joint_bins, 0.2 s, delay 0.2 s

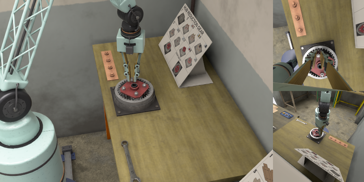R joints 66 25 127 0 28 -47, 260 -527 897, 0 0 -100, -32 -95 0, 17. Torso joints 29. Camera -1043 -289 1938, 74 -15 -65, -21 -98 -1

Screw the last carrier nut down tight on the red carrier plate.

129 128 128 128 128 190 17 128
